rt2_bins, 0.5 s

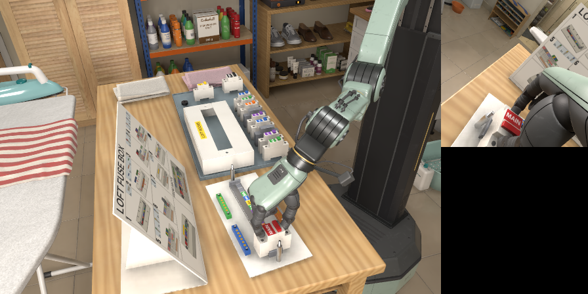R 777 212 80, 0 -3 -100, 96 -28 0, 22, tips 23 27 148, 23 84 150, 8 54 76, -13 52 68. Base. Camera 1196 627 735, -46 -66 -59, -80 60 -5

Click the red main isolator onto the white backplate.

0 128 128 129 128 128 128 239 128 128 128 128 128 128 128 128 128 128 128 128 128 128 128
